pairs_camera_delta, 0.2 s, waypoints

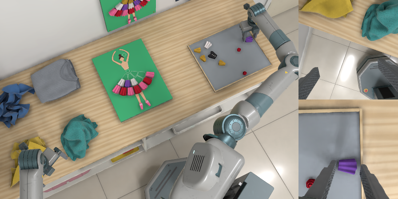R 567 -352 1869, 15 31 94, 96 -28 -6, 52. L -396 293 1361, 1 34 94, 59 -76 27, 128. Base. Camera 2479, -1 -34 -94

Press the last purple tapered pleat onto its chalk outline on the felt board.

R: position x=-1 y=+2 z=+7 rotation rx=+0.1 ry=-0.1 rz=+0.0 grip=-19 | L: position x=-1 y=+1 z=+0 rotation rx=+0.1 ry=+0.0 rz=+0.0 | base forward=+0 left=+0 turn_left=+0.0
